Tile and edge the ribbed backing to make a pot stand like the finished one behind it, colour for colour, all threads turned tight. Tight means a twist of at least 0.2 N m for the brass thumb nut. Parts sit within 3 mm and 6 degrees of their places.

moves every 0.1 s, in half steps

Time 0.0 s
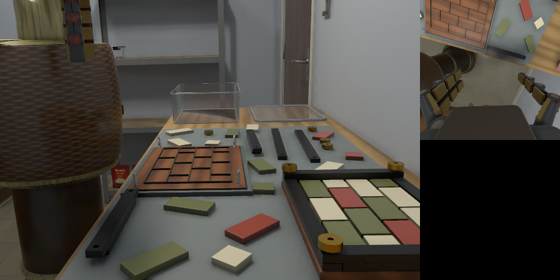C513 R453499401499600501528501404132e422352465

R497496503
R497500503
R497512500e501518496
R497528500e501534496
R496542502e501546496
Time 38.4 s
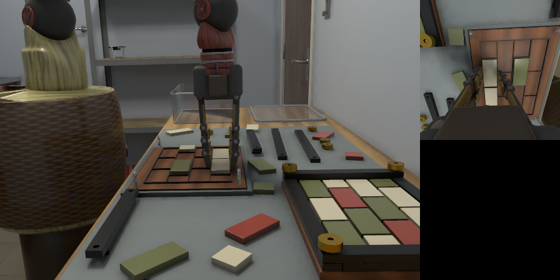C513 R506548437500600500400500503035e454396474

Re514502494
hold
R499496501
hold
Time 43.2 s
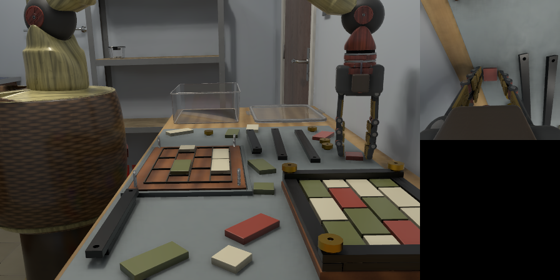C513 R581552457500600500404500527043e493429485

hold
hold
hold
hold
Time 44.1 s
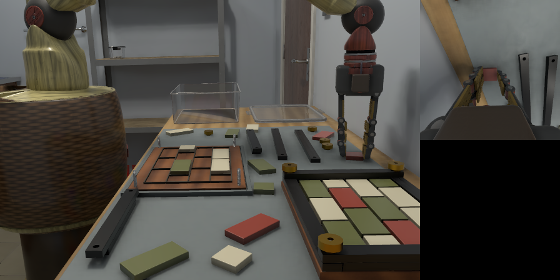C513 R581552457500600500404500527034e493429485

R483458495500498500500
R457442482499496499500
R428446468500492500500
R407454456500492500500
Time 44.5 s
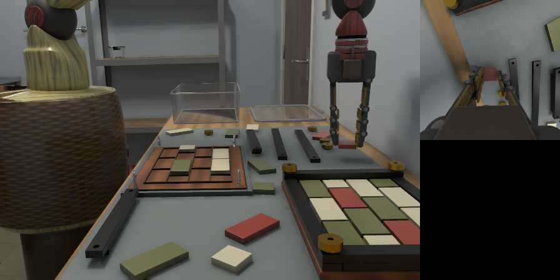C513 R573543454501600500403501524034e486419484

R398466451500492503500
R394478452500490503500
R395484454500490503500
R394488452499490501500
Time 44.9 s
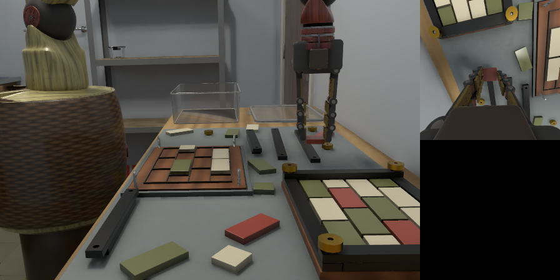C513 R555538445501600500402501518034e474407479

R392490451499492501500
R394492449499492501500
R394498450500492503500
R394502450499490501500
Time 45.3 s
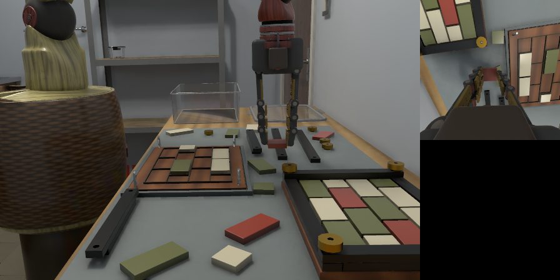C513 R534537435501600500401501512034e462399475

R392506451499490501500
R398510454499492501500
R407516459499492501500
R433522470499494501500
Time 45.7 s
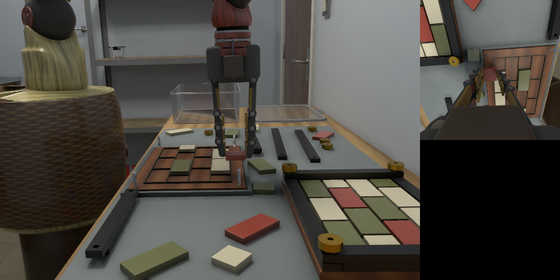C513 R511540423501600500400501505034e453396470

R458524480499496501500
R481520493
R493512499
R499504501500500500500
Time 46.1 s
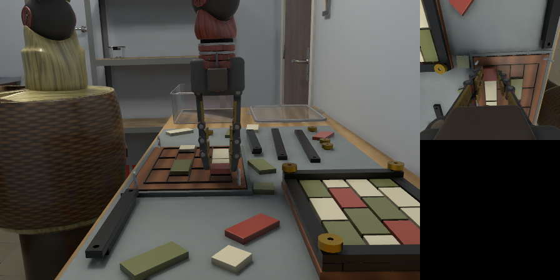C513 R505545421500600500400500503034e452397467

hold
hold
hold
R497504503
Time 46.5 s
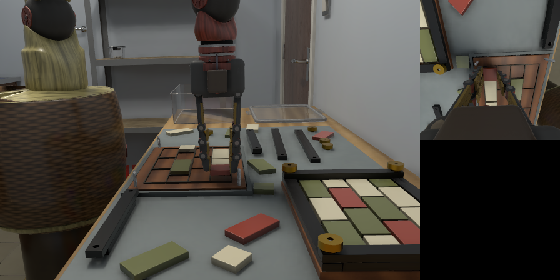C513 R505545421500600500400500503034e452397467

R497510503
R497512503
R500504500
R499502501
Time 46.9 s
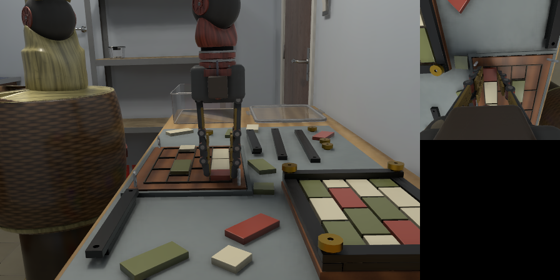C513 R505548421500600500400500503034e453399466

R497502500
R496502502
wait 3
R499496501500500500510
R499496501500500500509
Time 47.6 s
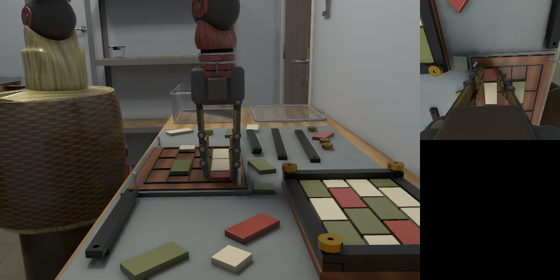C513 R505548421500600500400500503034e453399466

hold
hold
hold
hold
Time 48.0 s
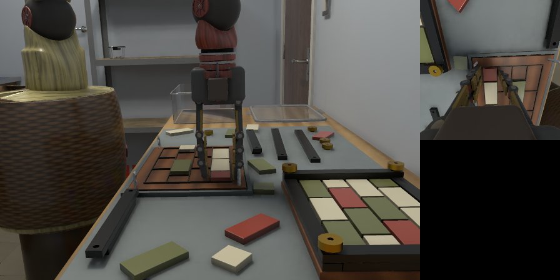C513 R505548421500600500400500503044e454399466

hold
hold
R499478501
R497456500500500500504
R497426500
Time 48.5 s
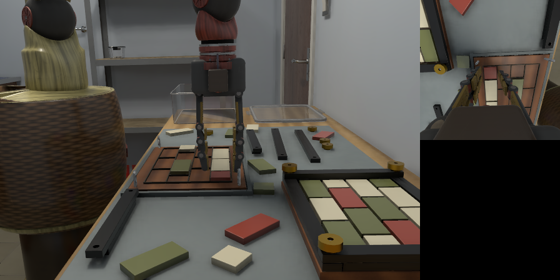C513 R505543421500600500400500503044e452397467

R496408496500504500500
R498404473500512500500
R497414445500520500500
R499434417500524500500
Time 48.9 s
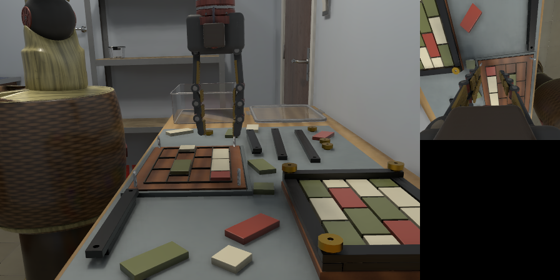C513 R505525413500600500401500513048e446390470

R500454401501524501500
R501474394500524500500
R500486392500524500500
R498496394500524500500
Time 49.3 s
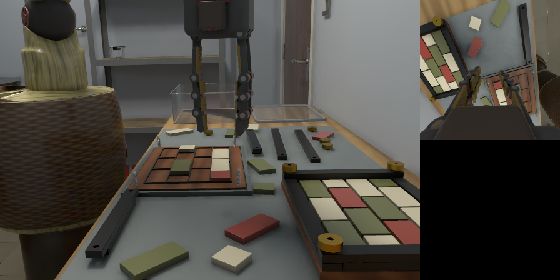C513 R506521391500600501404499529048e447395460

R497504393499524499500
R497516395497524500500
R498528397497522500500
R498542402497522500500
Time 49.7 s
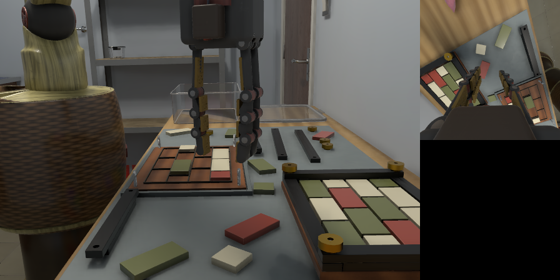C513 R506526369499600501411499545048e450407446

R499556411499524499500
R499568431499524499500
R499576452499520499500
R499566475496514499500
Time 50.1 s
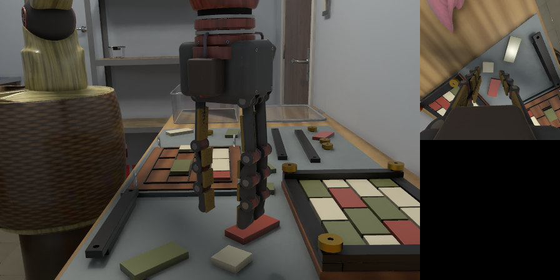C513 R506540356499600502419499558048e453423435

R498548490496510499500
R500524500
R499512501
R499504501
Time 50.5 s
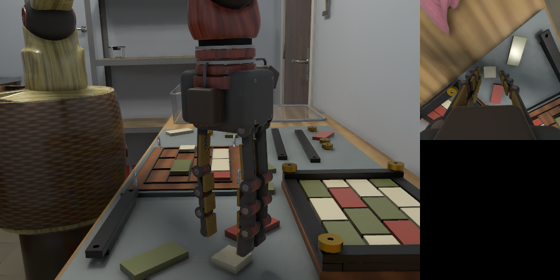C513 R507546355500600500420500561048e453428433

hold
hold
hold
R497506503
R500514503500502500500
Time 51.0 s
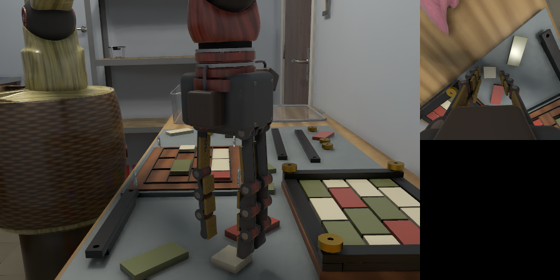C513 R507547355500600500420500561048e454428433

R500520503
R499516501
R497512503
R496506502
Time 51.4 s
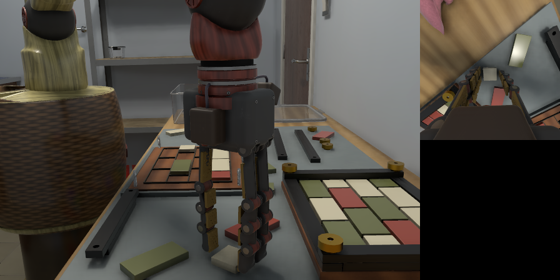C513 R507551355500600500421500561048e454431432

R497502503
hold
hold
R497494500500500500474
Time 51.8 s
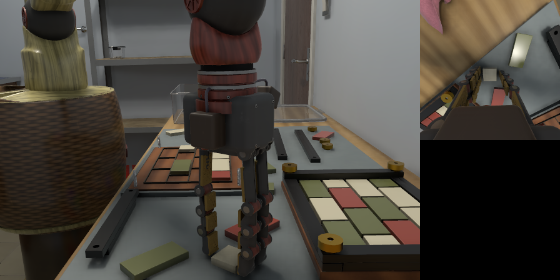C513 R507552355500600500421500561048e454431432

hold
hold
hold
hold
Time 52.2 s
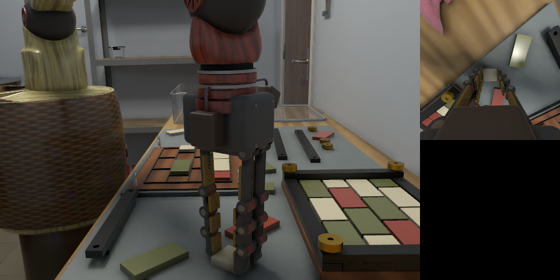C513 R507552355500600500421500561035e454431432

hold
hold
hold
hold
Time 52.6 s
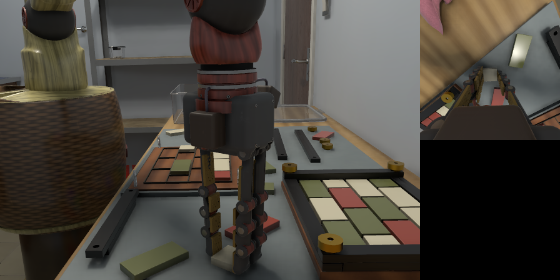C513 R507552355500600500421500561035e454431432

R497496503
hold
hold
R497478506500498500500
R495458514500494500500
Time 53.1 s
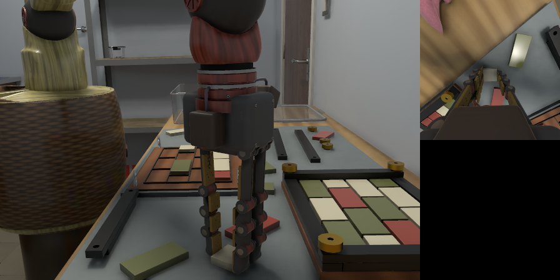C513 R507551355499600500421499561034e454431432

R486442539499486499500
R475444570500478500500
R467452593500474500500
R465464604501474501500
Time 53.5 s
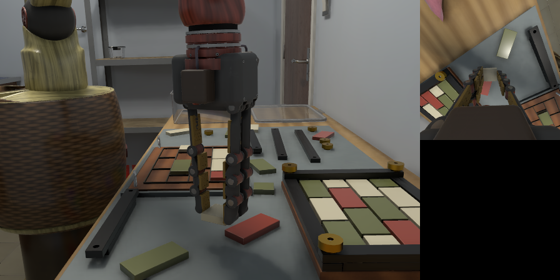C513 R503540367500600499413501550034e450415441

R464478609503472500500
R464486609503472500500
R464490609501472501500
R464494609501472501500
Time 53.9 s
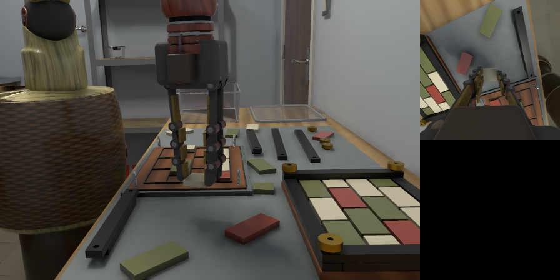C513 R496537389501600499405501532034e445401454

R464498611501472501500
R462504610501474501500
R465512604501474501500
R467518593503476500500
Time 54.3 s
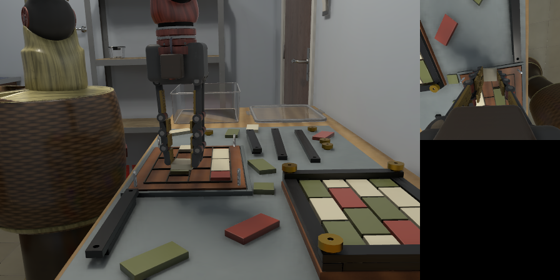C513 R489539411500600499401500513034e441392466

R478526567503482500500
R486526539501488501500
R493520516501494501500
R496512507
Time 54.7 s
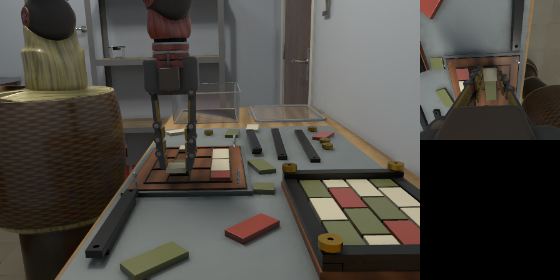C513 R486544421500600500400500503034e441392468

R497504503
hold
hold
R499504501
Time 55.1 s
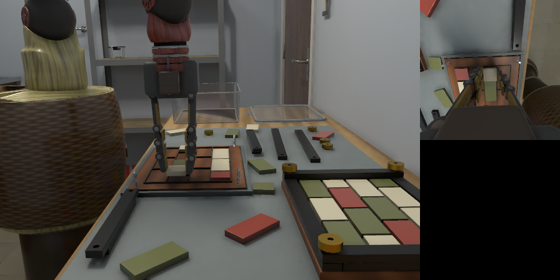C513 R485545421500600500400500503034e442392468

R499512501
R497512500
R497504500
R497502500
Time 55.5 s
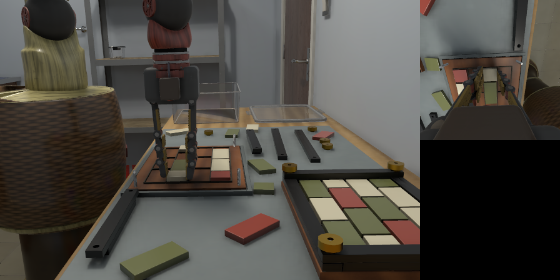C513 R485548421500600500400500503034e443394467

R499502501
R499502501
hold
hold
R496498502499500499510
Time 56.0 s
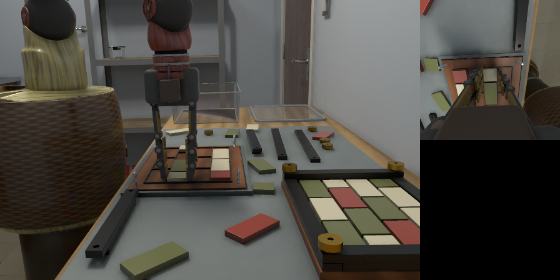C513 R486548421500600500400500503034e443394466

R497498503499500499509
R499498501500500500500
R499498501
hold
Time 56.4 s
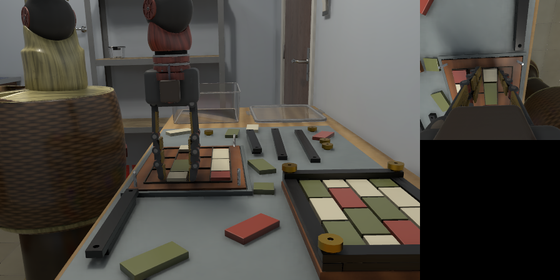C513 R486549421500600500400500503044e443394466

hold
hold
hold
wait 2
R497480500
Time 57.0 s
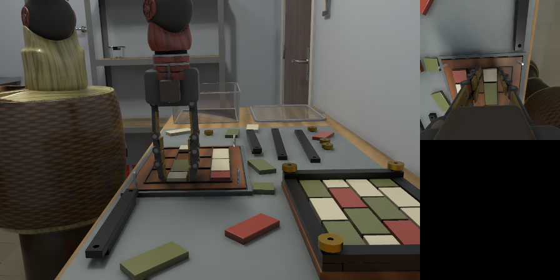C513 R486548421500600500400500503044e443394466

R500462497500502500504
R512450478499514499500
R527454457500526500500
R539464435500534500500
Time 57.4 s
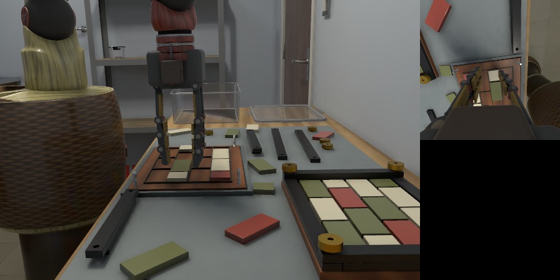C513 R489540415500600500401500515044e442392467

R546476425500536500500
R547486424500536500500
R547490426501536499500
R547494426499536499500
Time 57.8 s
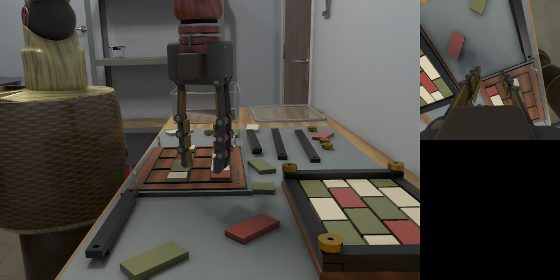C513 R499538401499600501407499537048e447398459

R546498425499536499500
R546502425499536499500
R547506426499536499500
R545514429499534499500
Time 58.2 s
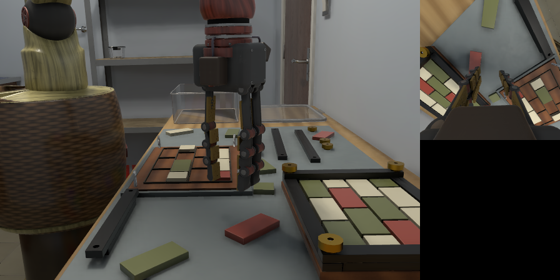C513 R510539384499600501422499562048e453408450

R540520436499532499500
R526526455499526499500
R515526475497516497500
R503518491497508497500
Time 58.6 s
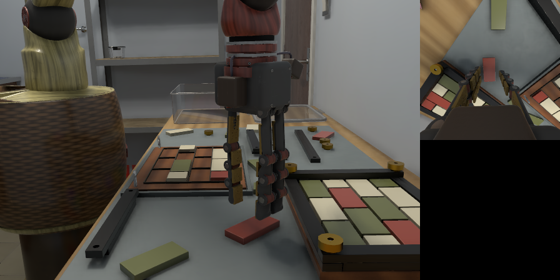C513 R516545375500600501432499574048e458419444

R499508499
R496502502
R499500501
hold
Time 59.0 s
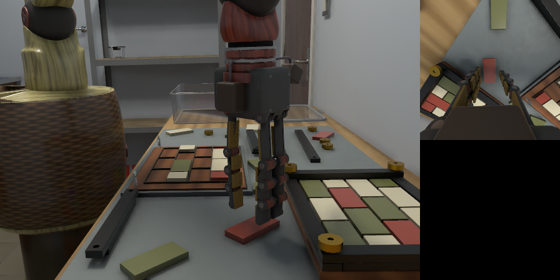C513 R515546375500600500433500574048e458420443

R499498501
hold
hold
R499504501
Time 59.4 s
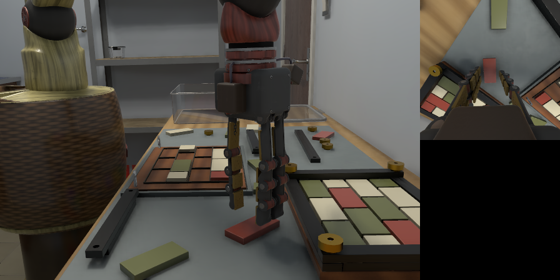C513 R515546375500600500433500574048e458420443

R499514501
R499520501
R497516500
R497510500
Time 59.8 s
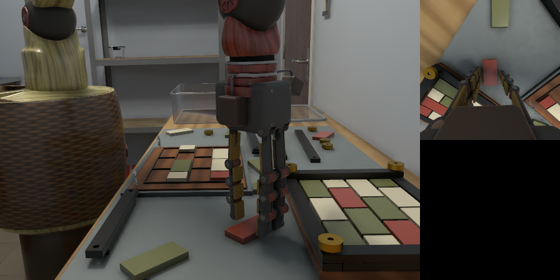C513 R516551375500600500433500574048e459422442

R496506502
hold
R497498503
R499496501500500500474
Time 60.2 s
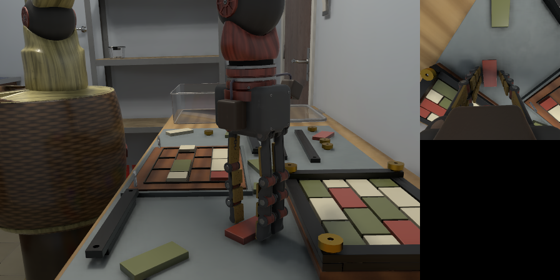C513 R515552375500600500433500574048e459423442

hold
hold
hold
hold
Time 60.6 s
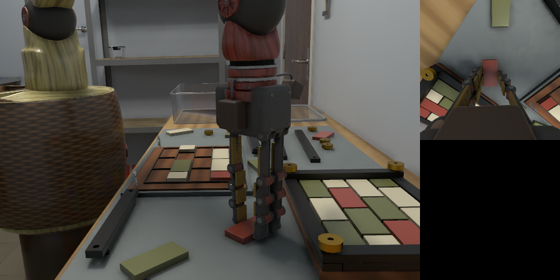C513 R516552375500600500433500574035e459423442

hold
hold
hold
hold
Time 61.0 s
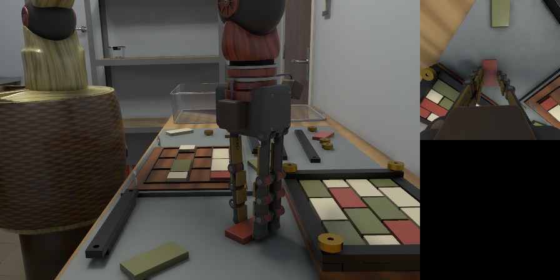C513 R516552375500600500433500574035e459423442

hold
hold
hold
R495480506500498500500
R492462514500494500500
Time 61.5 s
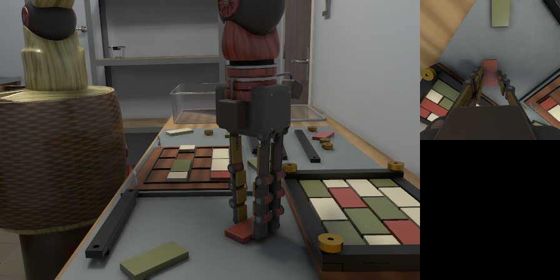C513 R516552375500600500433500574035e459422442

R486446536500486500500
R476446563500480500500
R469454586500476500500
R466464597500474500500
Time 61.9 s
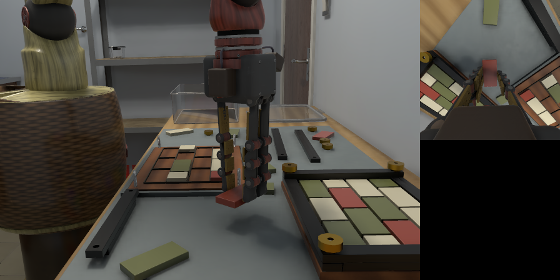C513 R511541386501600499424501565035e454409451

R465476602501472501500
R463482600501472501500
R463486600501472501500
R462490602501474501500
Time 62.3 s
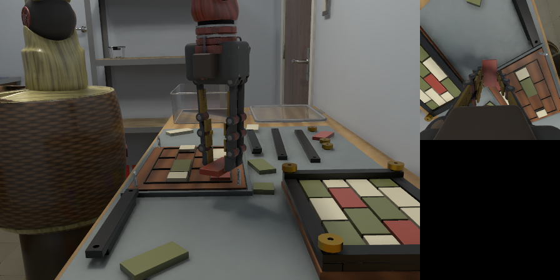C513 R504538407500600499413501549035e449397463

R461492603501474501500
R462494604501472501500
R464496603503472500500
R464498603503474500500
